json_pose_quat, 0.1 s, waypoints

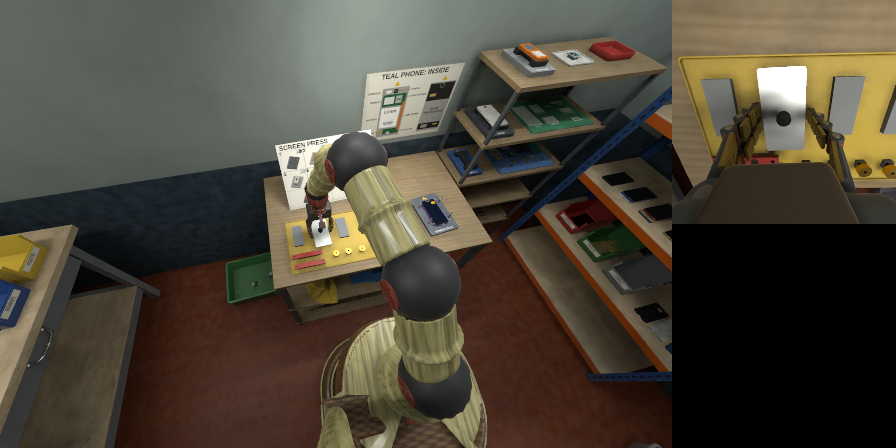R 611 189 32, 0 0 -100, 13 -99 0, 72. Base. Camera 49 187 966, 53 -6 -84, -11 -99 0
{"arm": {"position": [0.611, 0.189, 0.032], "rotation": [0.002, -0.998, -0.067, -0.001], "gripper": 0.072}, "base": [0.000, 0.000, 0.000]}

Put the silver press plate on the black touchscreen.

{"arm": {"position": [0.611, 0.189, 0.033], "rotation": [0.004, -0.998, -0.067, -0.003], "gripper": 0.063}}
